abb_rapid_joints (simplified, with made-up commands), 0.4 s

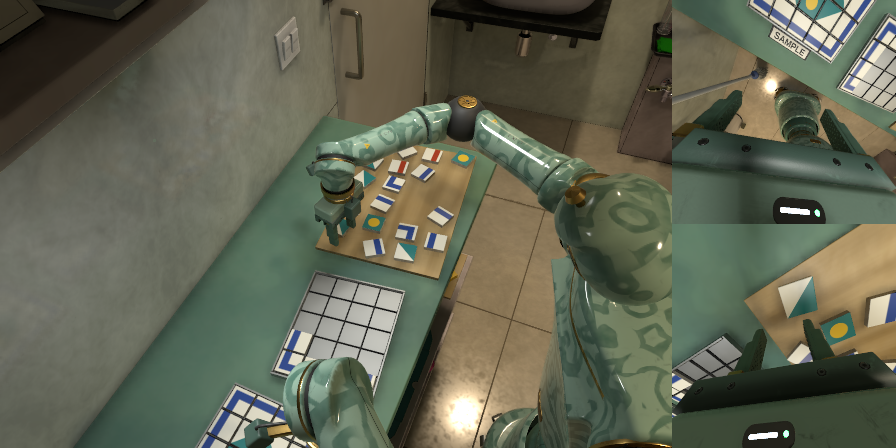R joints 110 48 -92 88 -124 112 31, 582 -292 897, 0 0 -100, -46 -89 0, 52. L joints 151 48 -111 102 164 -121 93, 477 250 1087, 1 0 -100, 1 -100 0, 110. Torso joints 201. Base. Camera 391 454 1801, 17 -64 -75, -98 -18 -8
T_ROB_R: MoveAbsJ [109.6,48.0,-91.9,87.9,-123.7,111.9,30.9], v10, fine, tool0;
T_ROB_R: g_MoveTo 52.0;
T_ROB_L: MoveAbsJ [151.4,47.9,-110.9,102.2,163.7,-121.4,93.3], v10, fine, tool0;
T_ROB_L: g_MoveTo 110.0;
Set_torso [200.8];
Set_base [0.0,0.0,0.0];

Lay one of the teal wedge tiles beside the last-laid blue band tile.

T_ROB_R: MoveAbsJ [109.7,48.2,-92.2,87.1,-123.6,111.9,29.3], v10, fine, tool0;
Set_base [0.1,0.0,0.0];
